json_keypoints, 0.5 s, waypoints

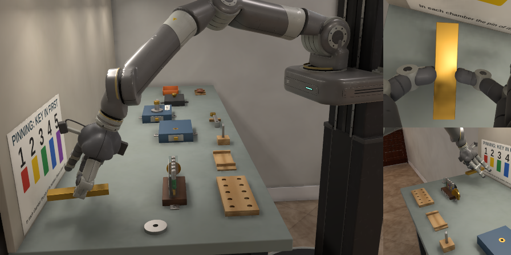R 866 199 77, 46 -8 -89, -8 -100 5, 25, tips 0 -27 158, 30 105 172, 0 21 161, -30 106 170. Base. Camera 849 1132 504, -27 -92 -30, -96 29 -3
{"arm": {"points": [810.8, 209.2, 183.6, 867.4, 221.4, 76.1, 863.9, 176.7, 78.5], "thumb": [0.0, -27.0, 158.2], "index": [30.3, 104.7, 172.4], "middle": [0.0, 21.2, 160.7], "ring": [-30.3, 106.5, 169.9]}, "base": [0.0, 0.0, 0.000]}

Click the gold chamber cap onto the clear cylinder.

{"arm": {"points": [764.3, 179.0, 228.0, 813.8, 203.4, 120.4, 822.3, 174.9, 121.9], "thumb": [0.0, -22.1, 156.0], "index": [30.3, 108.5, 169.2], "middle": [0.0, 13.1, 157.2], "ring": [-30.3, 95.0, 175.5]}, "base": [-0.2, 0.0, 0.001]}
